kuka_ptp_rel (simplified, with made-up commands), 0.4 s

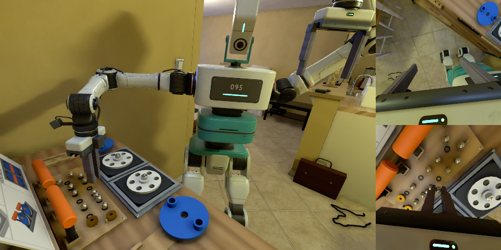R joints 99 87 -105 102 -91 84 -71, 380 -493 861, 0 0 -100, -100 7 0, 17. L joints 156 44 -105 97 143 -115 60, 294 220 1249, 0 0 -100, 0 -100 0, 128. Torso joints 326. Base. Camera 866 -182 1272, -93 0 -37, -3 100 7

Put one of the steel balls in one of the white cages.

R: PTP_REL {A1 6.87, A2 -4.55, A3 -6.44, A4 12.39, A5 0.35, A6 -0.54, A7 19.30}
R: GRIP(11.5)
